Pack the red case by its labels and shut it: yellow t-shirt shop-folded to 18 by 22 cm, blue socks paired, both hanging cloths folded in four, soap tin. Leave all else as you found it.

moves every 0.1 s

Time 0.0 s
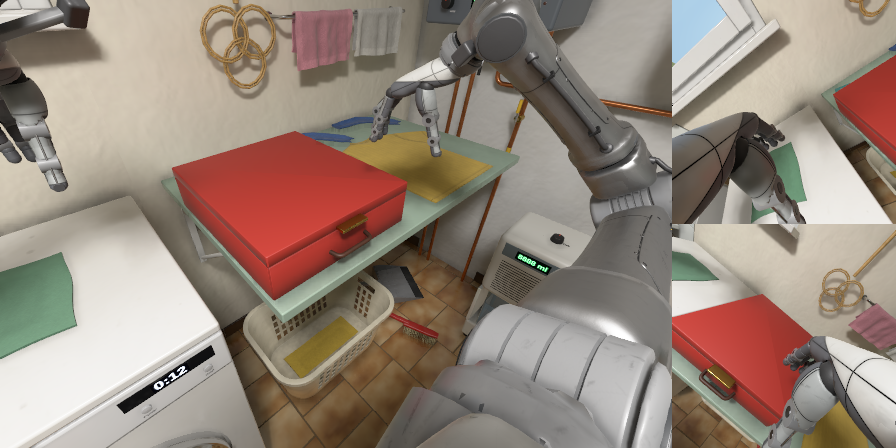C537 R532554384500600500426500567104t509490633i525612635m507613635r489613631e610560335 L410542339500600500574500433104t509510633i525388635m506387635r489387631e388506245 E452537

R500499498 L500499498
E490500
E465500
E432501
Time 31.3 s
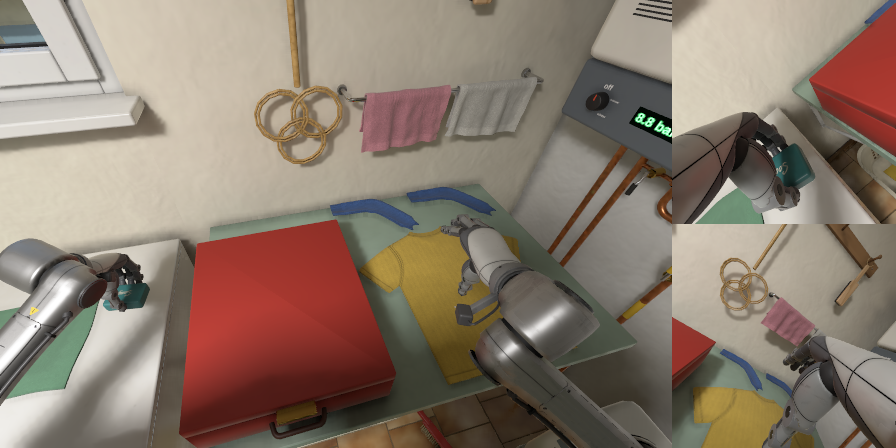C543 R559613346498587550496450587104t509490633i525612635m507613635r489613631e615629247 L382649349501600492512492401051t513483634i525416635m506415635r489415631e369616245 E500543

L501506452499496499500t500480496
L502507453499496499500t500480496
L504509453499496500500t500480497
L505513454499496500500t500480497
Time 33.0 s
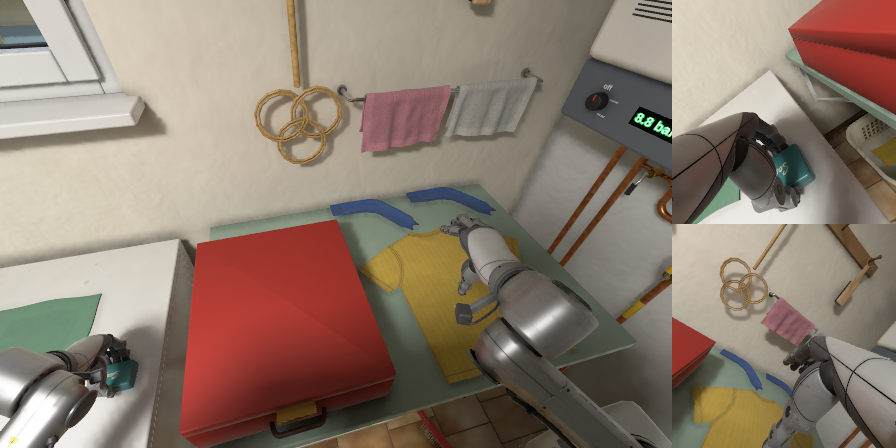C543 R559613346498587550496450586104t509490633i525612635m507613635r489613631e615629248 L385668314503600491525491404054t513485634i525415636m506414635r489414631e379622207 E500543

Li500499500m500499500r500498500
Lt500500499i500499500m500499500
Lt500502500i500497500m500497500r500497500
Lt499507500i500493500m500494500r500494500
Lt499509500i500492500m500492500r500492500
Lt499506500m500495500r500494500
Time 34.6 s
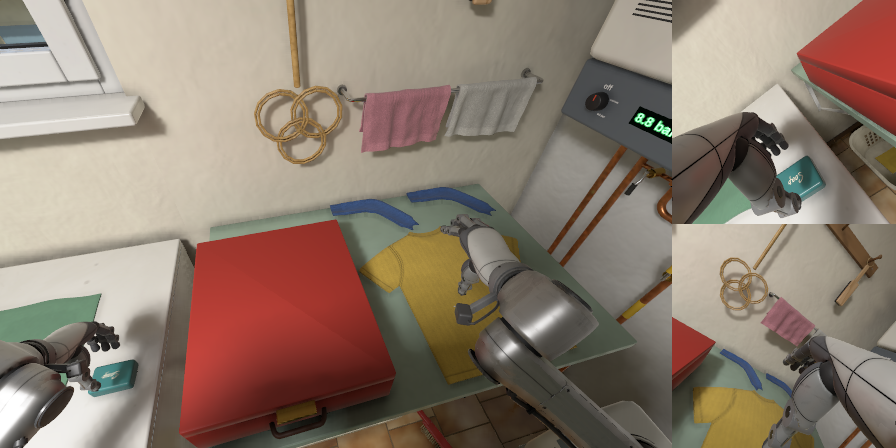C543 R559613346498587550496450586104t509490633i525612635m507613635r489613631e615629247 L385652314501600497522497403063t512488634i525409636m506410635r489409631e375618205 E500543

L503468494513506502500t500499500i500500499m500501500r500505500
L504471493514507502500t500491499i500504499m500502499r500505500
L504474492514507502500t500501500i500502500m500502500r500501500
L505477490515507502500t500497500i500505500m500505500r500503500
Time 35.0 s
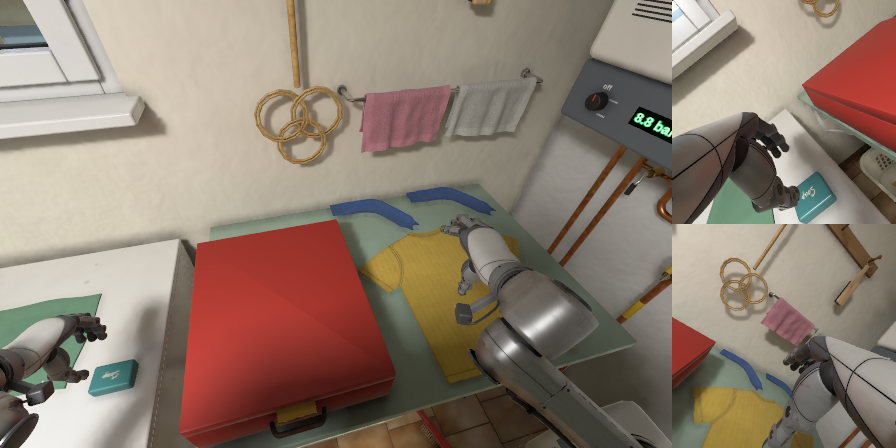C543 R559613346498587550496450586104t509490633i525612635m507613635r489613631e615629248 L386639312500599517513517402050t514481634i525415635m506415635r489416632e377614194 E500543

L505479489515507502500t500501500i500501500m500501500
L505483489513506502500t501485498i499507499m500503499
L505487490512506502500t500500501i500501500m500501500e506484473
L505492491510505501500t500497500i500502500m500502500e503483477
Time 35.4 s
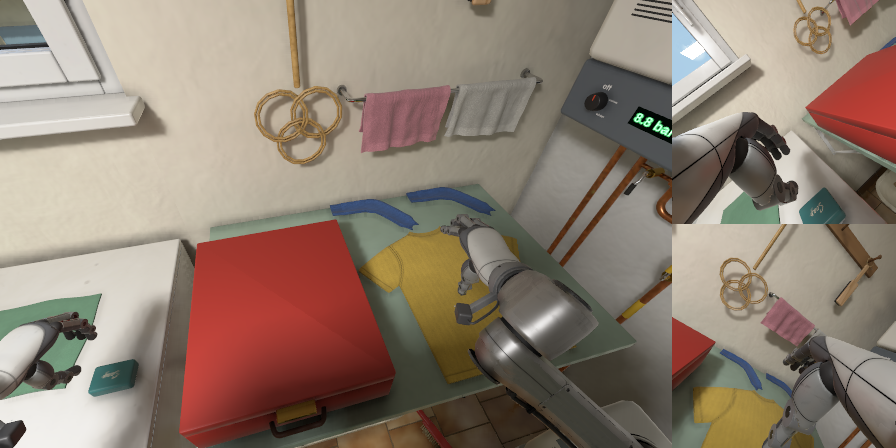C543 R559613346498587550496450586104t509490633i525612635m507613635r489613631e615629248 L388632309499593536503536407039t515474633i524420635m506418635r489418632e381610182 E500543

L504496493508504500500t499506501i500499501e505489482
L502498495
hold
hold
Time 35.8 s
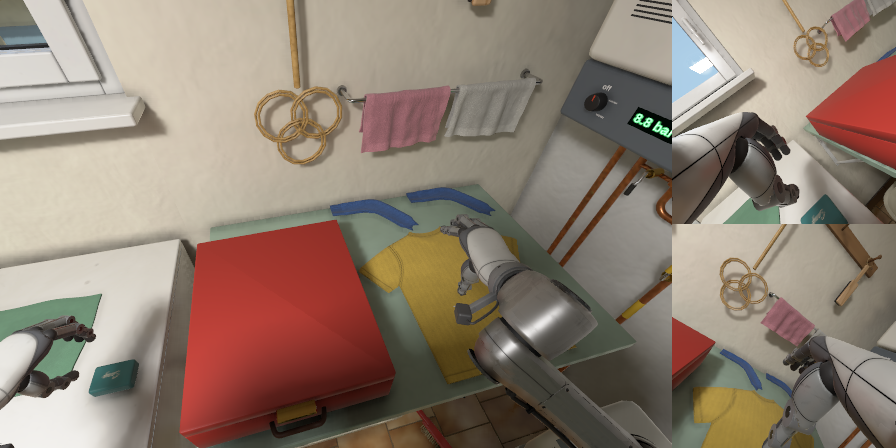C543 R559613346498587550496450586104t509490633i525612635m507613635r489613631e615629248 L389631308500591542499542409045t514480634i524419636m506419635r489418632e383607177 E500543

hold
B499498501
B494491506
B488480512
L504497497 B482470518
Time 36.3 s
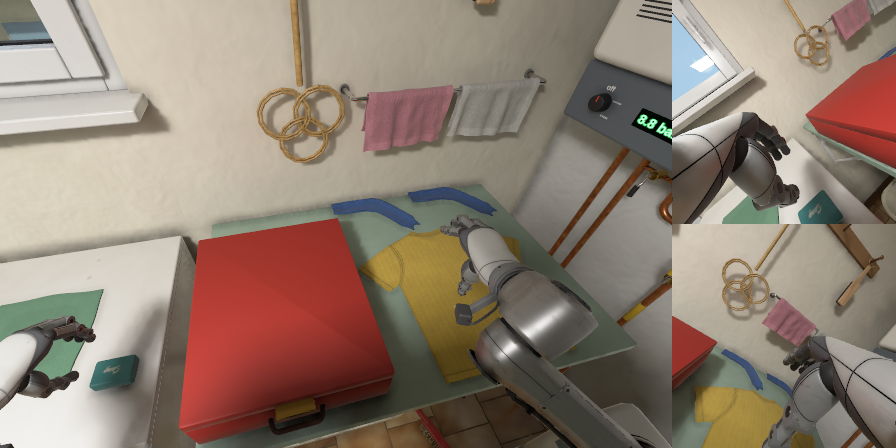C543 R559613346498587550496450587104t509490633i525612635m507613635r489613631e617629246 L390631307501591542499542409045t514480634i524419636m506419635r489418632e385607175 E500543

B476461523
B472454528
B469448531
B468445533
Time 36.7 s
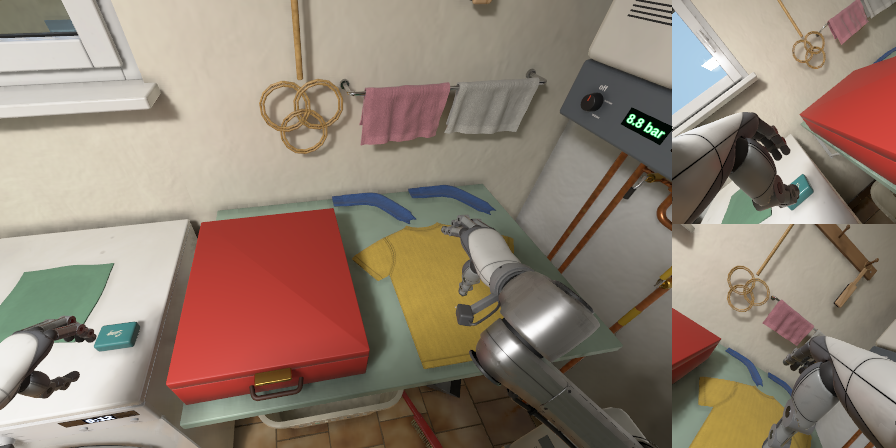C543 R559613346498587550496450586104t509490633i525612635m507613635r489613631e615629247 L390631308501591542499542409045t514480634i524419636m506419635r489418632e383607177 E500543

B467444534
B468445534
B470448532
B472452529
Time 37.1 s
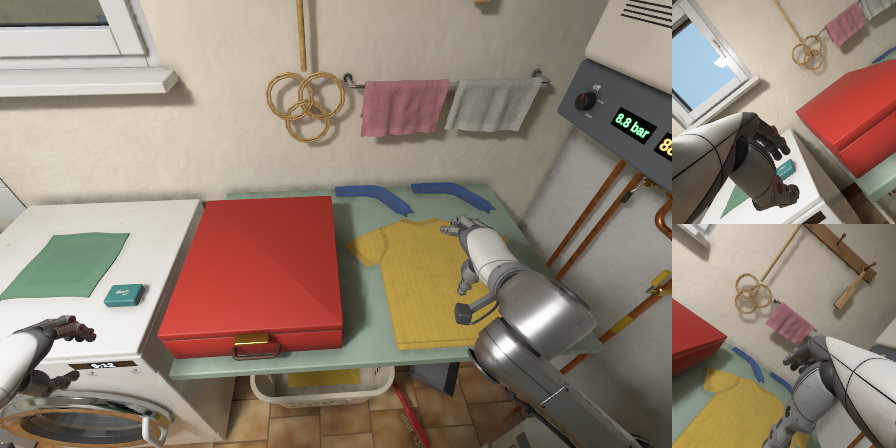C543 R558613347498586550496450586104t509490633i525612635m507613635r489613631e614629248 L389631308500591543499543409045t514480634i524419636m506419635r489418632e382607178 E500543

B476459524
B480468520
L498501501500500500500 B486478514
B493488508
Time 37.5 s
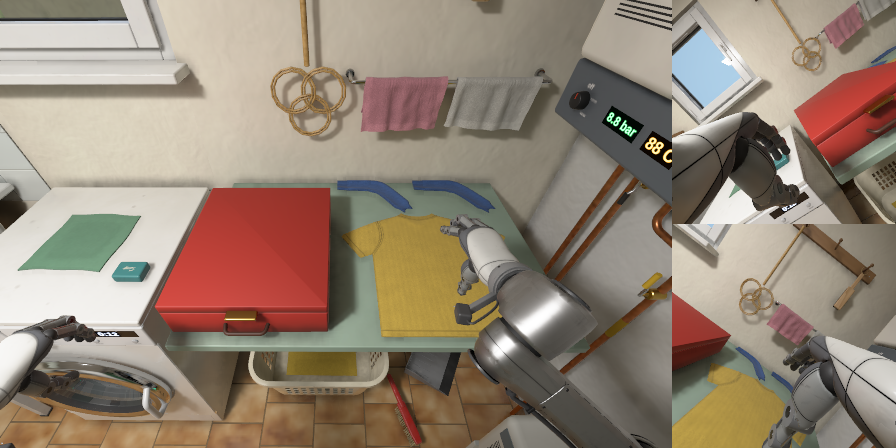C543 R558613347497586550496450586104t509490633i525612635m507613635r489613631e613629249 L389630308500590543499543410045t514480634i524419636m506419635r489418632e381607178 E500543

hold
hold
hold
hold
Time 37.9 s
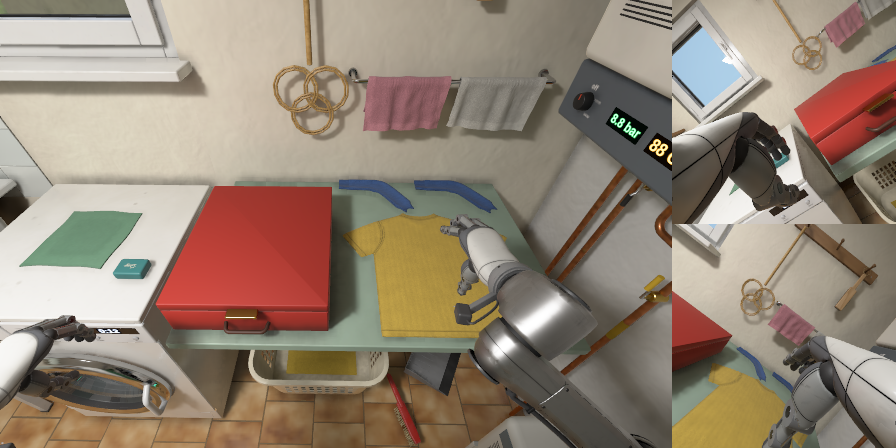C543 R559613346498587550496450587104t509490633i525612635m507613635r489613631e615629247 L389631308500591542499542409045t514480634i524419636m506419635r489418632e383607177 E500543

hold
E501499
E510495
E521489
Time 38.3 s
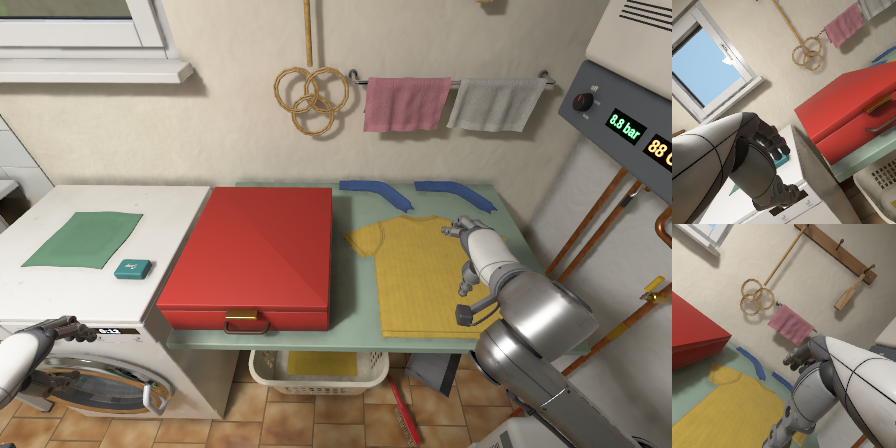C543 R560614346498587550497450587104t509490633i525612635m507613635r489613631e615629247 L390631309501591543498543410045t514480634i524419636m506419635r489418632e382607178 E501543

E526487
hold
hold
hold
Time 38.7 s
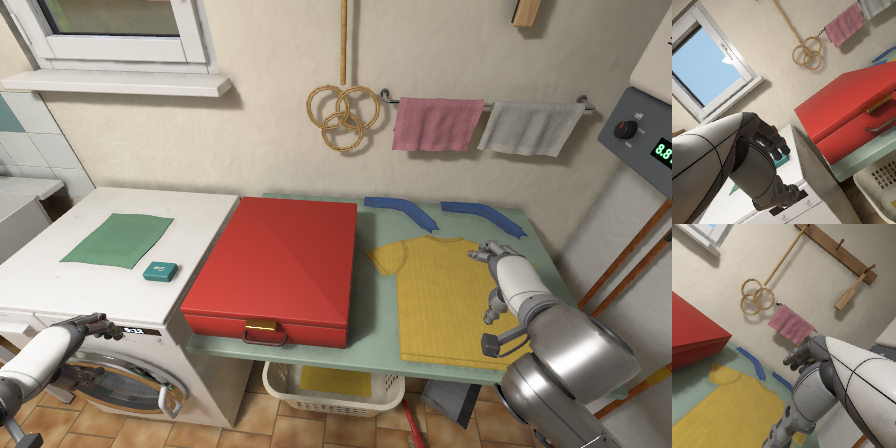C540 R570615340503587550504450586104t509490633i525612635m507613635r489613631e616630236 L397632317504591542491542410045t514480634i524419636m506419635r489418632e379608188 E506540

hold
hold
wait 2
L515504503507500499500t501497500i500503500m500502500r500503500
L529509508513500499500t501495500i500505500m500504500r500505500
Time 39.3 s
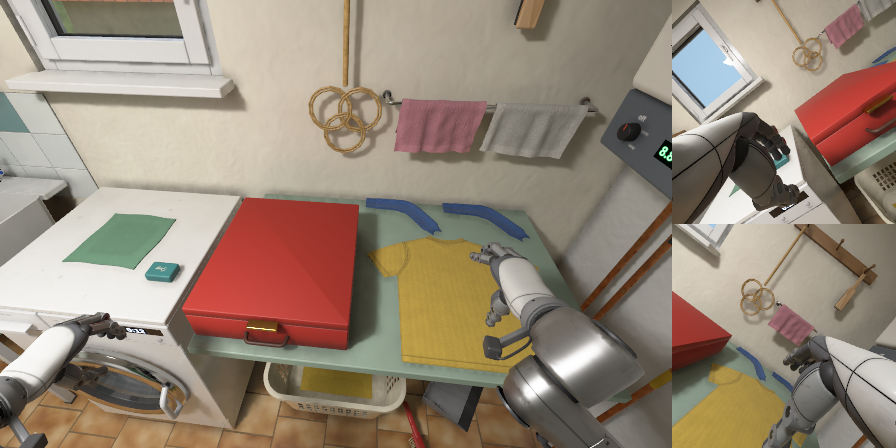C540 R570615339503587550505450586104t509490633i525612635m507613635r489613631e616630236 L400633319505589545491546412044t514479634i524420636m506419635r489418632e382612188 E506540

L536511509516500499500t501495500i500505500m500504500r500505500
L537510509516500498500t501496500i500504500m500504500r500504500
L537511508516500498500t500496499m500501500
L537511507516501498500t501486497i500508498m500503499
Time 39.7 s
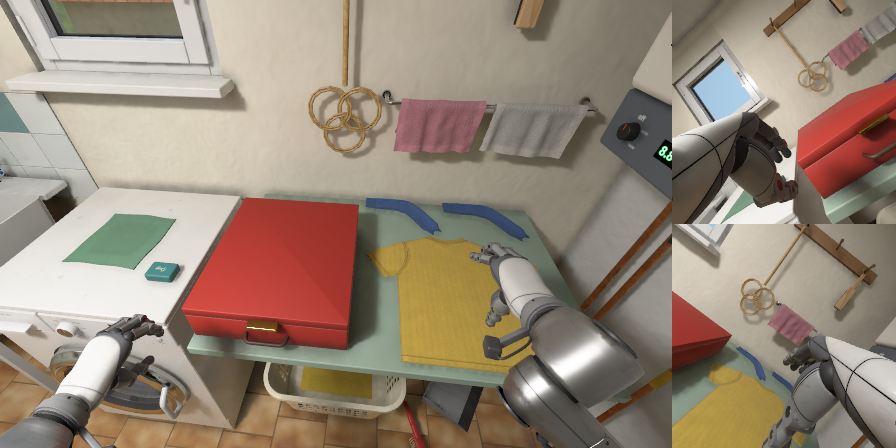C540 R570615339503587550505450586104t509490633i525612635m507613635r489613631e616630236 L415637324507576565492565425033t515474634i524425636m506424635r489424632e407628186 E506540

L537512506516501498500t500499500i501500500m500502500
L537512505516500498500t500495499i500504499m500502500
L537512505516500498500t499507502i500496501m500500501
L538512504516501498500
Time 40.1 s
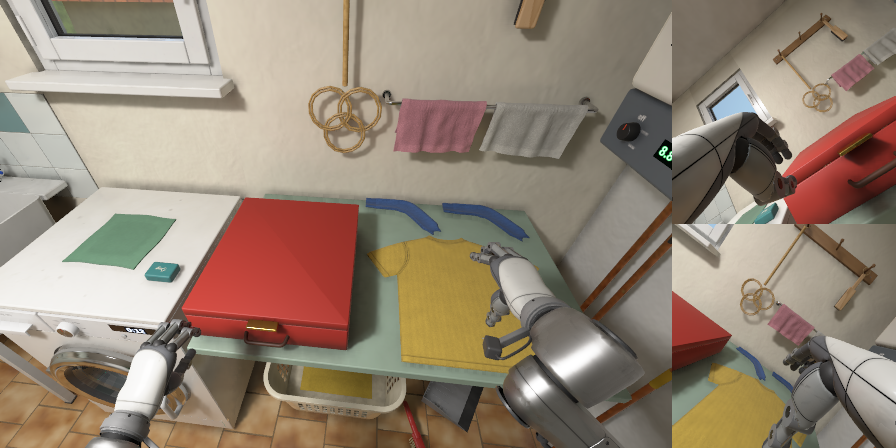C540 R570615339503587550505450586104t509490633i525612635m507613635r489613631e616630236 L431642327508558581494581442025t515469633i525429635m506426635r489424632e429634186 E506540

L538512504516501498500
L537511503515501498500
L535511502514501498500
L533511501513500498500e515505510
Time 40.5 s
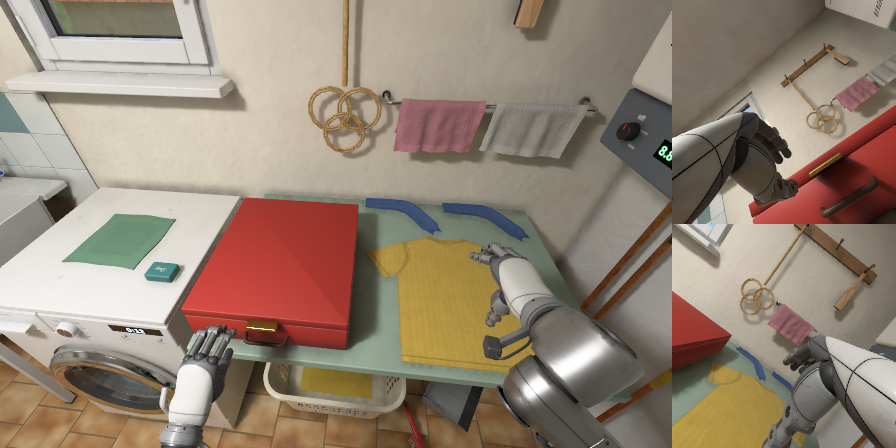C540 R570615339503587550505450586104t509490633i525612635m507613635r489613631e616630236 L448646329510538592496592462032t515473635i525426635m506425635r489424632e442637189 E506540

L527508501511500499500e505505510
L520506500508501499500e497505509
L510503500504501499500e495503505
Le497501502
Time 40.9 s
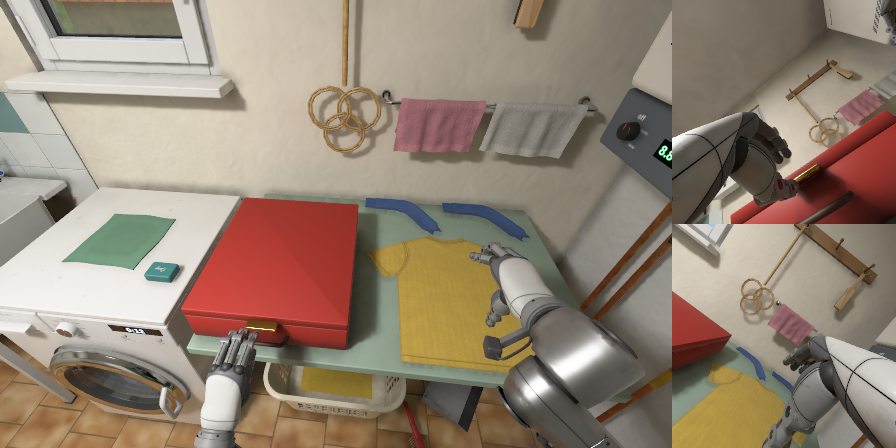C540 R570615339503587550505450586104t509490633i525612635m507613635r489613631e616630236 L457648329510526596497597474032t515473635i525426635m506425635r489424632e443638192 E506540

L499499499
hold
hold
hold
L498500500
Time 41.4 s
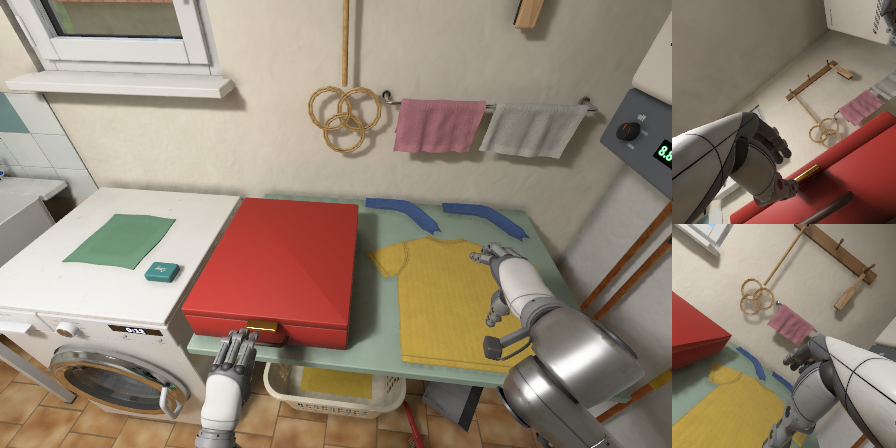C540 R570615339503587550505450586104t509490633i525612635m507613635r489613631e616630236 L457648329511526596497596474032t515473635i525426635m506425635r489424632e443638192 E506540

hold
hold
hold
L501504504505500500500t500498500r500503500
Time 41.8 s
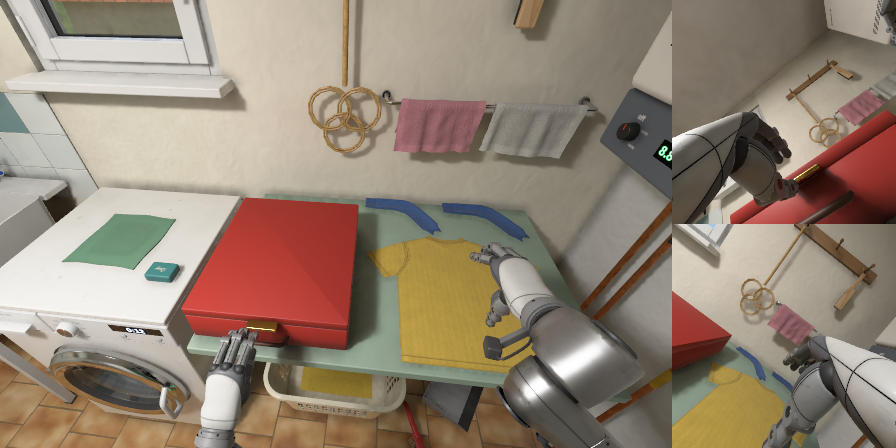C540 R570615339503587550505450586104t509490633i525612635m507613635r489613631e616630236 L457648330511525596497597475032t515473635i525426635m506425635r489424632e443638192 E506540

L503508510509500499500t501492498i500504499m500502499
L504510513511500499500t500497500i500502500m500502500r500502500
L504509514510500499500t500496499m500501500r500501500e491511527
L504505514506500499500t500491498i500504499m500502500e488509523
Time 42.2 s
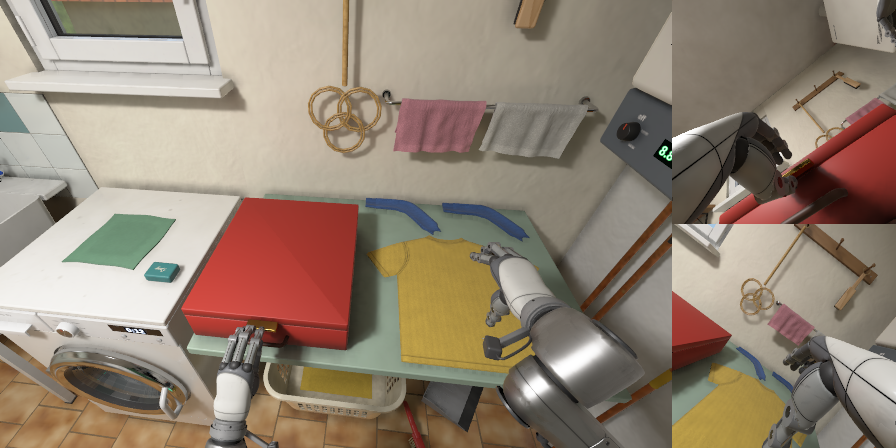C540 R570615339503587550505450586104t509490633i525612635m507613635r489613631e616630235 L459652336511511599499599489025t515468634i525428635m506427635r489427631e440643202 E506540

L503501514t500502500i500501500e488506518
L501500514e489504515
L501500513e494504514
L501500508
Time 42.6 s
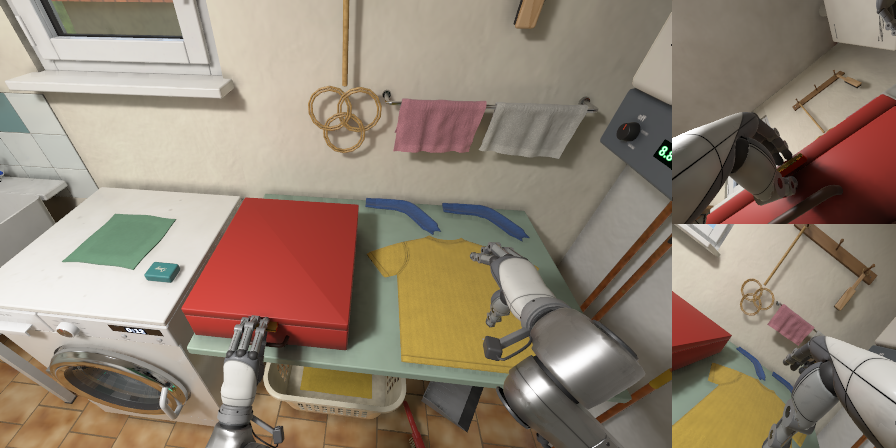C540 R570615339503587550505450586104t509490633i525612635m507613635r489613631e616630235 L460652342511510599499600490025t515470634i525429635m506428635r489427631e436645210 E506540

hold
L499499500
hold
Lt500499500i500501500m500501500r500502500
Lt501496500i500504500m500504500r500505500
L500500500r500505500
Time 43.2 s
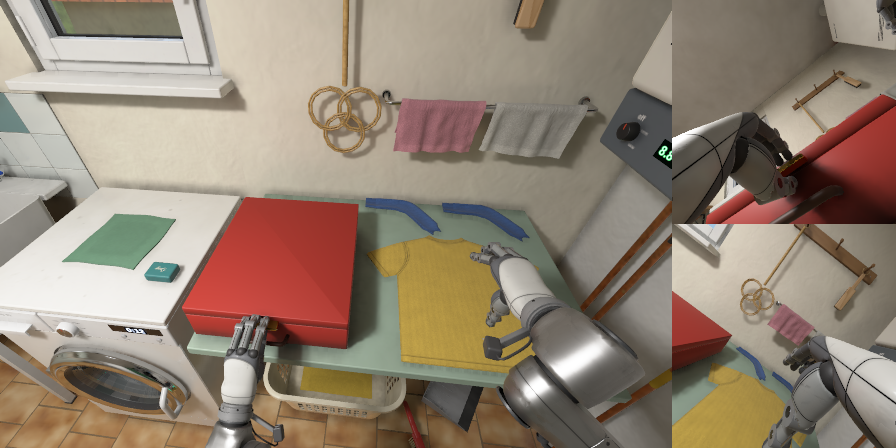C540 R570615339503587550505450586104t509490633i525612635m507613635r489613631e616630236 L460652342511510599499599490022t515468634i525431635m506431635r489431632e436645210 E506540

Li500504500m500504500r500505500
Lt500497500i500504500m500504500r500506500
Lt500497500i500504500m500504500r500505500
Li500505500m500504500r500506500
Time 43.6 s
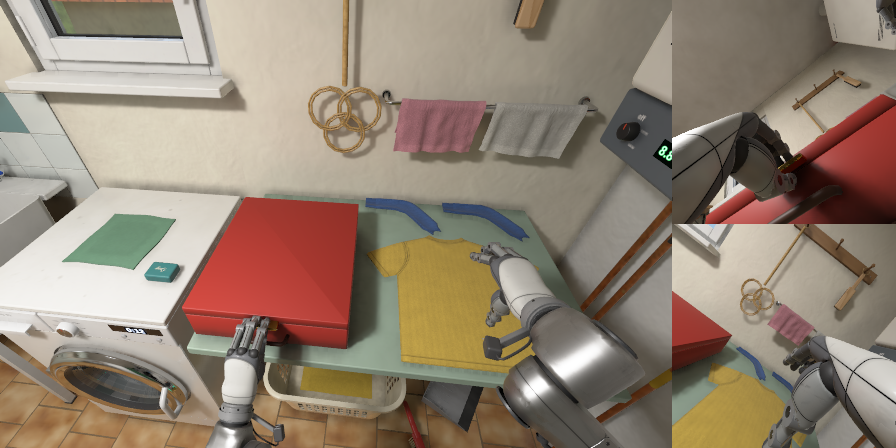C540 R570615339503587550505450586104t509490633i525612635m507613635r489613631e616630236 L460652342511510599499599490013t516465634i525436635m506435635r489437632e436645210 E506540

L499499500t500497500i500505500m500504500r500506500
Lt500497500i500505500m500504500r500501500
Lt500497500i500499500m500505500
Lt501497501m501500500r500499499
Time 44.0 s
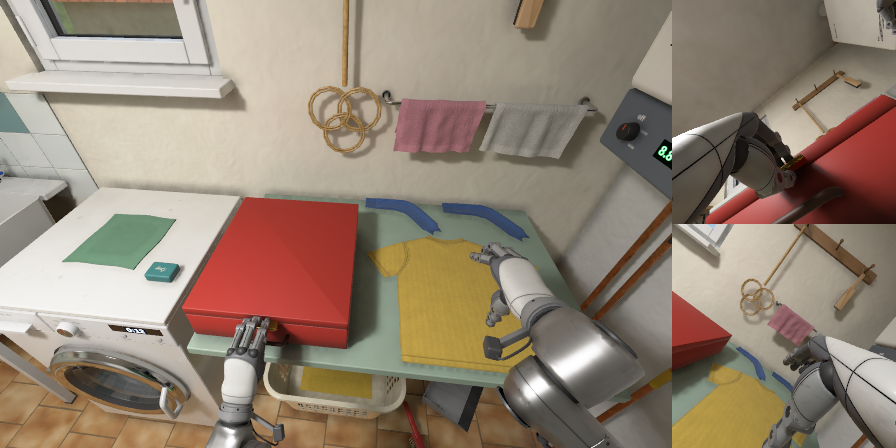C540 R570615339503587550505450586104t509490633i525612635m507613635r489613631e616630236 L460652342511510599499600490007t517462634i525438636m506439636r489438632e436645211 E506540

Lt501497501m500499500
Lt501496500
L499500500499500500500t501494500
L499497500t500496498i500502499m500502499
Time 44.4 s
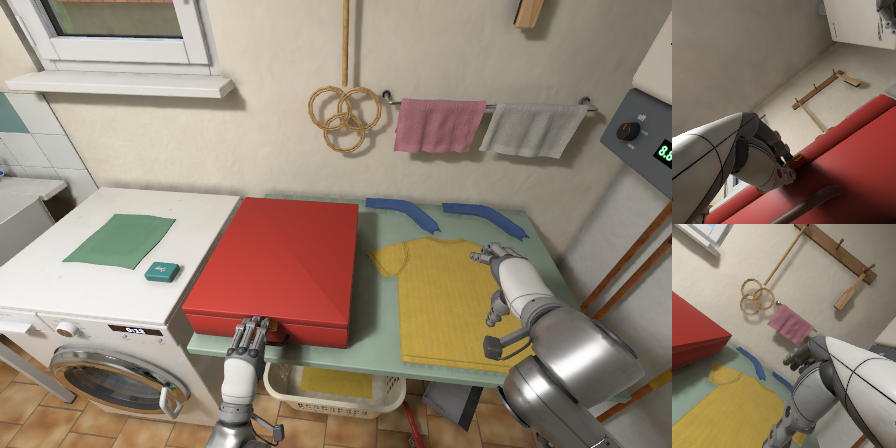C540 R570615339503587550505450586104t509490633i525612635m507613635r489613631e616630236 L460652342511511599499599489006t517459635i525437635m506437636r489437632e436645210 E506540

L499494500498500500500t501490496i499506498m500504498r500502499
L499492500498500500500t502484494i499509497m500506498
L500491500498500500500t502482493r500502499
L500488500498500500500t502482493
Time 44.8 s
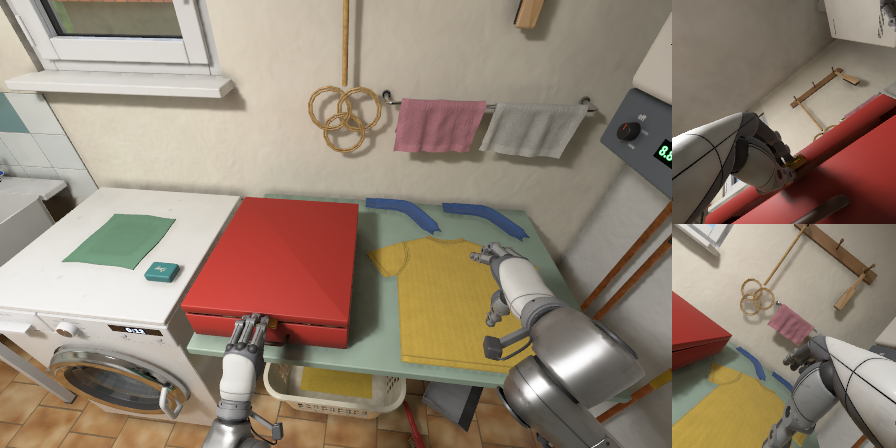C540 R570615339503587550505450586104t509490633i525612635m507613635r489613631e616630235 L460649342511514598498599486004t517458634i525439635m507439635r489438631e437645208 E506540

L500485500498500500500t501482494
L499483500497500500500t501483494
L499481501496500500500t501483494
L499480501496500501500t501483494
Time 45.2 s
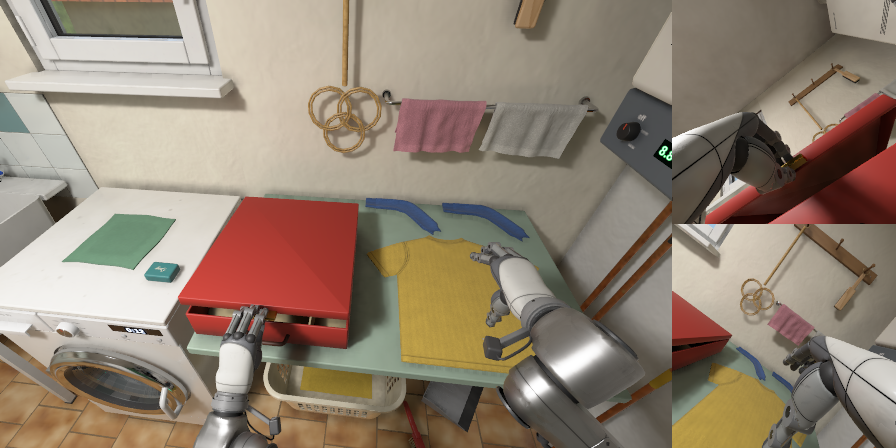C540 R570615339503587550505450586104t509490633i525612635m507613635r489613631e616630236 L460642343511519597498598481003t517458634i525439635m507438635r489438631e440644205 E506540

L499482501497500501500t501483494
L499489501498500500500t501483494m499505498
Lt501483494
Lt501483494
Lt501483494
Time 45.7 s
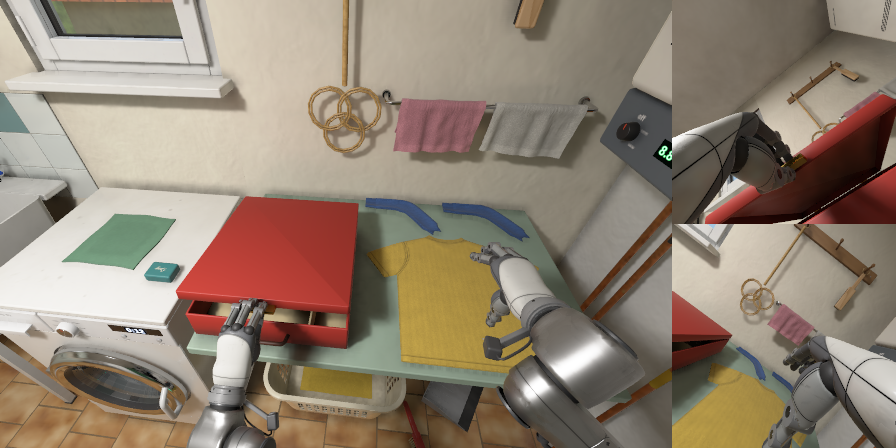C540 R570615339503587550505450586104t509490633i525612635m507613635r489613631e616630236 L460638343511522597497598478003t517458634i525439635m506438635r489438631e442643204 E506540

Lt501483494
Lt501483494e487500501
Lt501483494e474501503
Lt501483494e469500504
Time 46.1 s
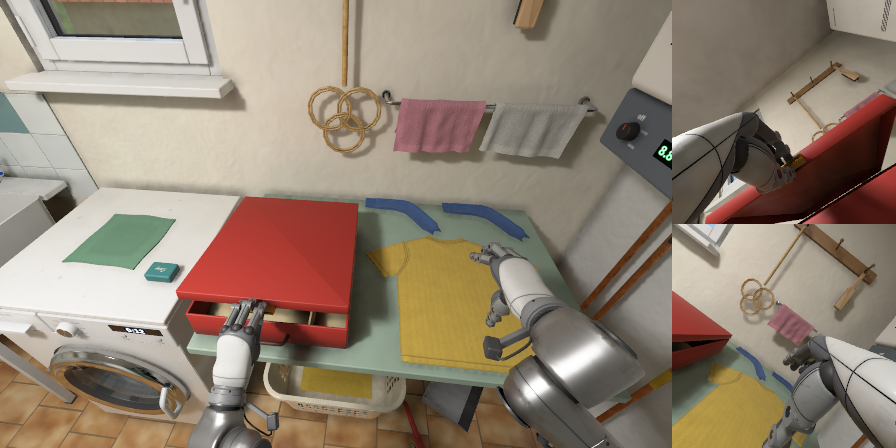C540 R570615339503587550505450586104t509490633i525612635m507613635r489613631e616630236 L460638343511521597497598479003t517458634i525439635m506438635r489438631e437643205 E506540

Lt501483494e468499506
Lt501483494e466498508
L500499499t501483494e462498511
Lt501483494e459496515
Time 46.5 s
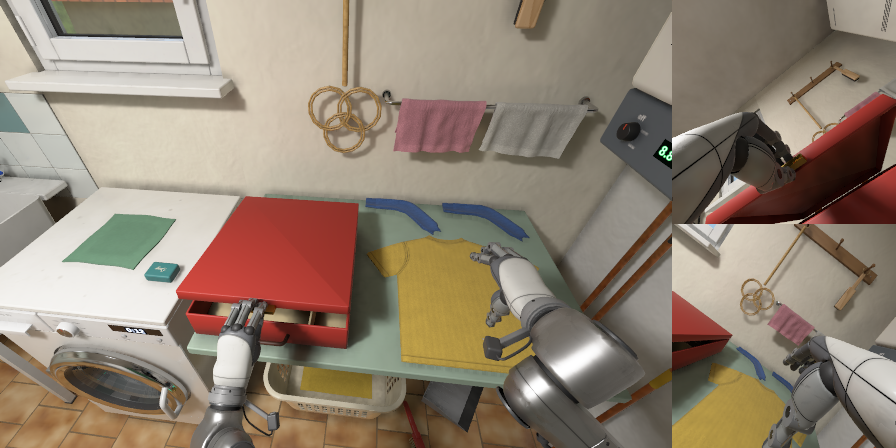C540 R570615339503587550505450586104t509490633i525612635m507613635r489613631e616630235 L460638343511521597497598479003t517458634i525439635m506438635r489438631e422643208 E506540

Lt500483493e456494519
Lt500483493e453491525
L499496500499500500500t500483493e458490525
L499482502497500500500t500483494e481495510
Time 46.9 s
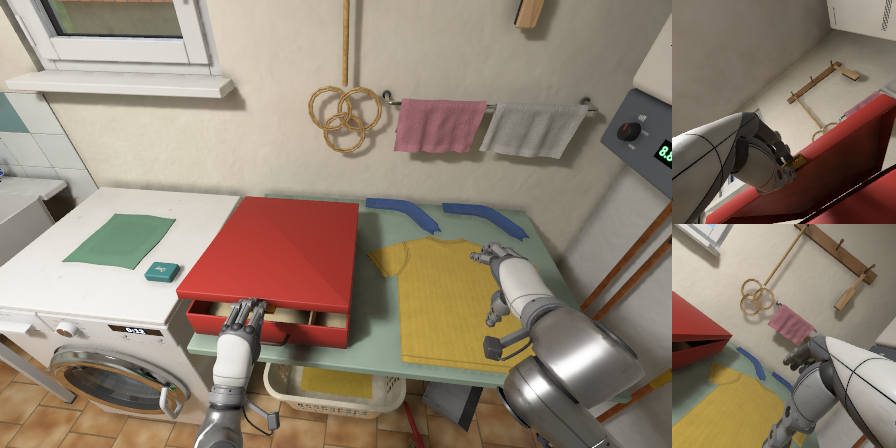C540 R570615339503587550505450586104t509490633i525612635m507613635r489613631e616630235 L460637344511522597497597478003t517458634i525439635m506438635r489438631e403639217 E506540

L500469504494500500500t500483494e506501494
L501463506493500500500t500483494e512504494
L501461507493500500500t500483494e493500512
L501461508493500500500t500483494e469492534
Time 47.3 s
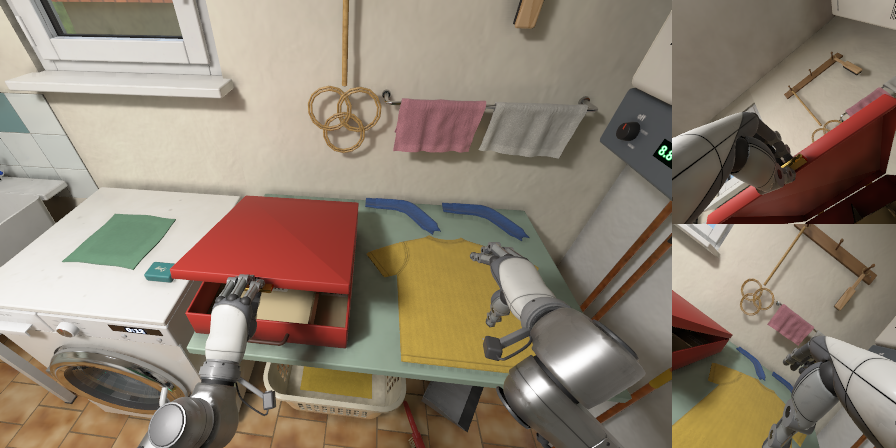C540 R570615339503587550505450586104t509490633i525612635m507613635r489613631e615630236 L461622347510532594497595468004t517458634i525439635m506438635r489438631e403640218 E506540

L500462510492501501500t500483494e458486548
L500464511492501501500t500483494e462484553
L501466512492500501500t500483494e496500536
L502466514492500501500t500483494e527515521
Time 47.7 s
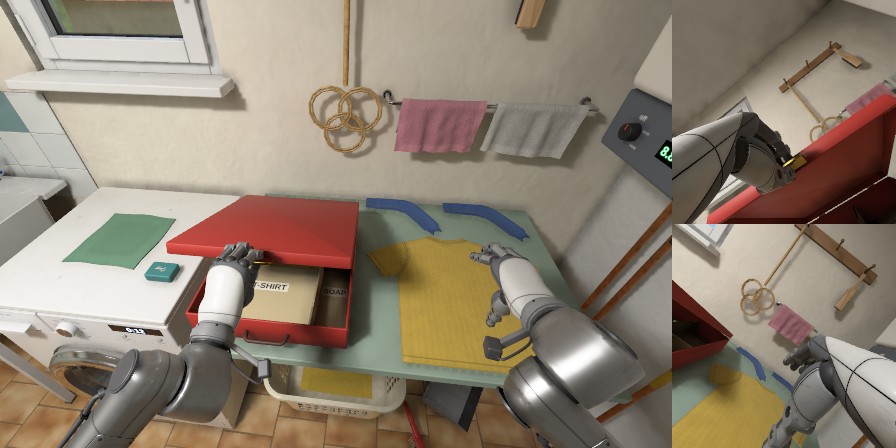C540 R570615339503587550505450586104t509490633i525612635m507613635r489613631e616630235 L462608352509544589495590456003t517458634i525439635m506438635r489438631e393636237 E506540

L502469513493501500500t500483494e530516521
L502481508496501500500t500483494e515507517
Lt499483494e505502507
Lt499484494m500505497
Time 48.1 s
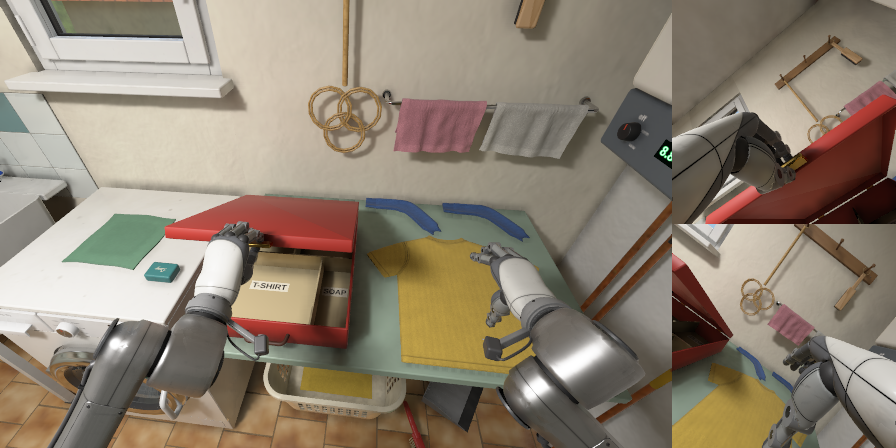C540 R570615339503587550505450586104t509490633i525612635m507613635r489613631e616630235 L462601355510549587494587452003t517458634i525439635m506438635r489438631e400640243 E506540

Lt499484494
Lt499484494
Lt499484494
R497500503501499501500t500502501i500498501m500498500r500498500 Lt499484494
R485505518503494504500t501505501i500495501m500494500r500494500 Lt499484494
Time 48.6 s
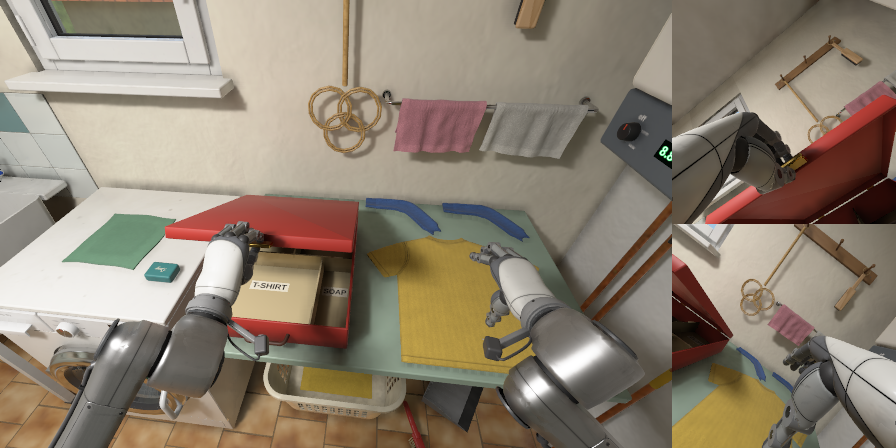C540 R570615340502586550505450586104t509490633i525612635m507612635r489613631e616630235 L462601355510548587495588452003t517458634i525439635m506438635r489438631e400640243 E506540

R473510533505490506500t501508501i500491501m500491500r500491500 Lt499484494r500502499
R468512539506488508500t502510500i500492499m500490500r500490500 Lt499484494
R467511537506487509500t502510500m500489500r500490500 Lt499484494m500505498
R468510534506487510500t502509500m500489500r500489500 Lt499484494
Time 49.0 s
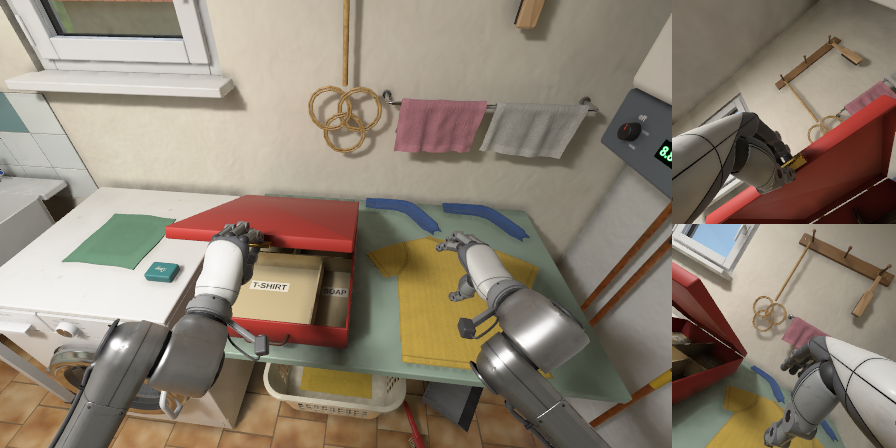C540 R557619355485582555496444582083t511502634i525600636m506601635r489601631e610633242 L462601355510548587495588452003t517458634i525439635m506438635r489438631e400640243 E506540

R470510531505488510500t501504500i500497499m500495500r500495500 Lt499484494
R471510528505488510500t501504500i500495500m500495500r500495500 Lt499484494
R473509526505488510500t501503500i500494500m500497500r500497500 Lt499484494
R475508524505488511500t501503500i500495500 Lt499484494
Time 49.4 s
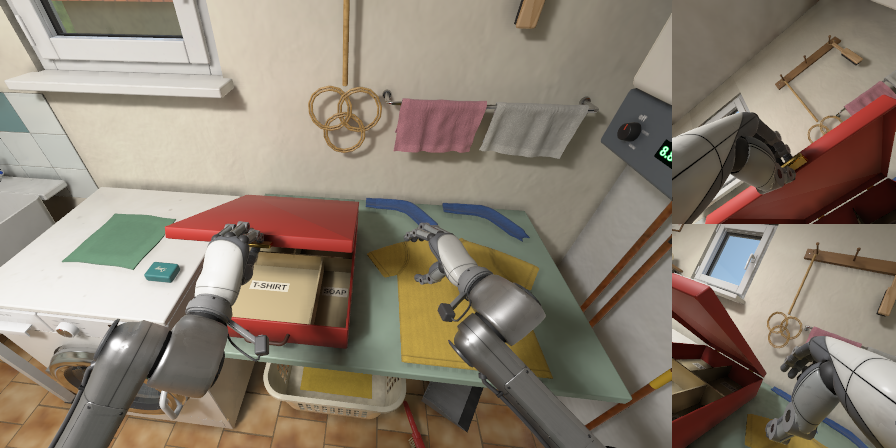C540 R543624368463574556490437577071t512508634i525596635m506593635r489594631e606634250 L462601355510548587495588452003t517458634i525439635m506438635r489438631e400640242 E506540

R476507522505488511500t500504500 Lt498484494
R478507519504488511500t501515499i500492500m500495499 Lt498484494
R481505518504488511500t500501500i500498500m500499500 Lt498484494
R484504516504489511500m500501500 Lt498484494
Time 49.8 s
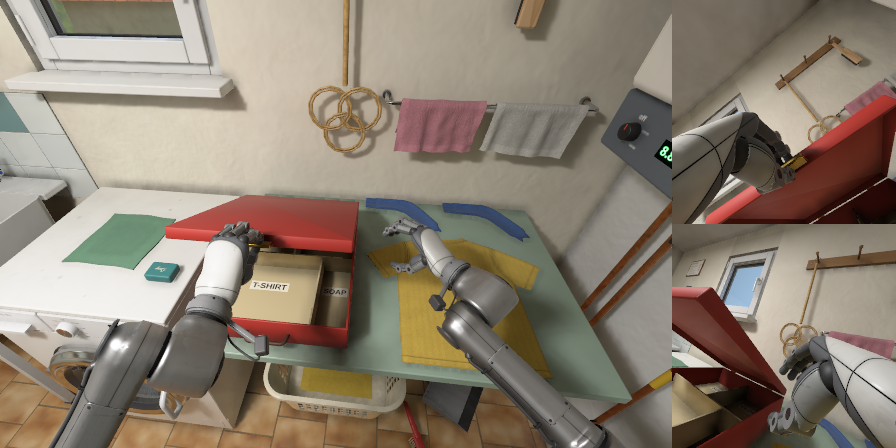C540 R533626377443564552488431571056t513517634i525589635m506589635r489592631e606631258 L462601355510548587495588452003t517458634i525439635m506438635r489438631e400640242 E506540

R486503514503489511500i500503500 Lt498484494
R488502512503489511500 Lt498484494
R491501512503490511500 Lt498484494i498508497
R494499510503490511500 Lt498484494
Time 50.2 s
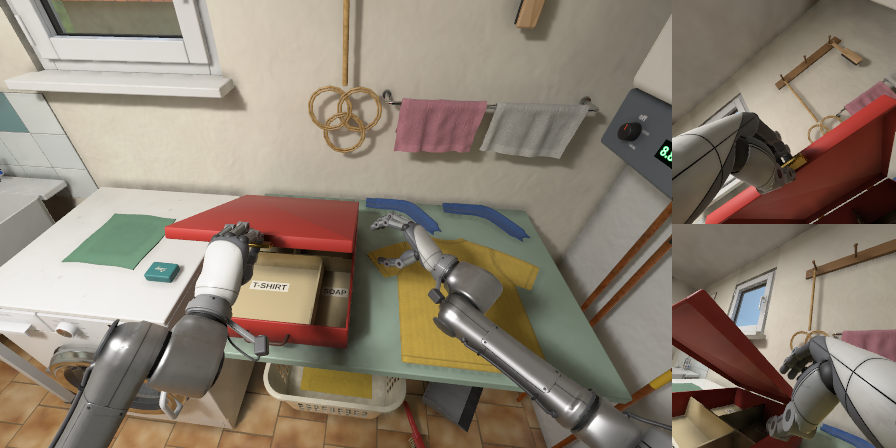C540 R527627383426550544489426566065t512511634i525592635m506592635r489592631e609624268 L462601355510548587495588452003t517458634i525439635m506438635r489438631e400640242 E506540

R497498508503489510500 Lt498484494
R499496507503490510500 Lt498484494
R502495506503490510500 Lt498484494
R504494504504490510500 Lt498484494
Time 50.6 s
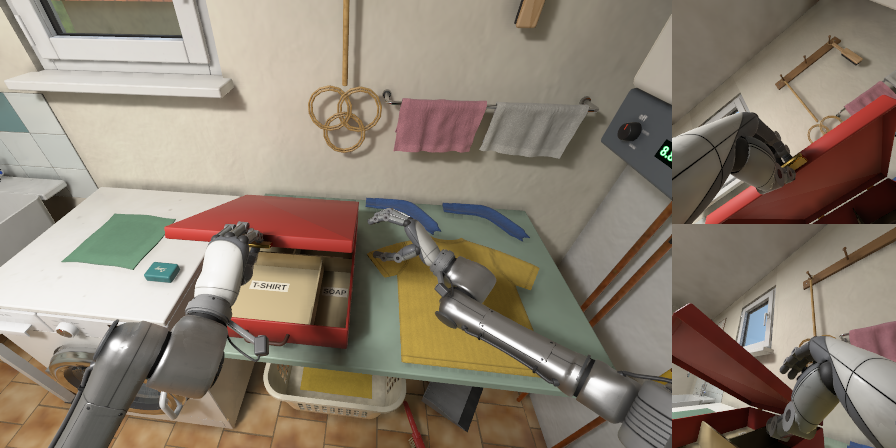C540 R526626386413536534491421560065t512511634i525592635m506592635r489592631e612614280 L462601355510548587495588452003t517458634i524439635m506438635r489438631e400640242 E506540

R506493503504490509500 Lt498484494
R508491501504490509500 Lt498484494
R510489500504490509500 Lt498484494
R513489499504490509500 Lt497484494
